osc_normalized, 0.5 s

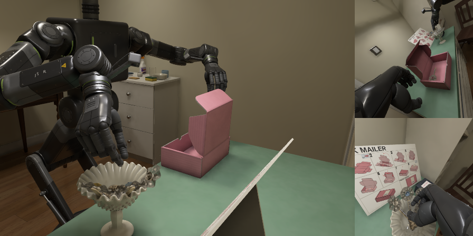R 524 -418 966, 39 17 -91, 38 -92 -1, 6, tips 15 32 124, 16 62 126, 6 43 74, -10 41 66, -21 39 60. L 436 233 982, 19 -24 -95, -60 74 -31, 40, tips 15 -19 124, 21 -75 125, 4 -74 125, -12 -75 122, -28 -77 109. Base. Camera 883 -808 1209, -48 83 -29, 86 51 3

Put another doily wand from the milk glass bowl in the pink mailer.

[0.014, 0.004, -0.063, 0.000, 0.000, 0.000, 0.89, 0.000, 0.000, 0.000, 0.000, 0.000, 0.000, 0.000, 0.000, 0.000, 0.000, 0.000, 0.000, 0.000, 0.000, 0.000, 0.000, 0.000, 0.000, 0.000, 0.000, 0.000, 0.16, 0.000, 0.000, 0.000, 0.000, 0.000, 0.000, 0.000, 0.000, 0.000, 0.000, 0.000, 0.000, 0.000, 0.000, 0.000, 0.000, 0.000, 0.000]
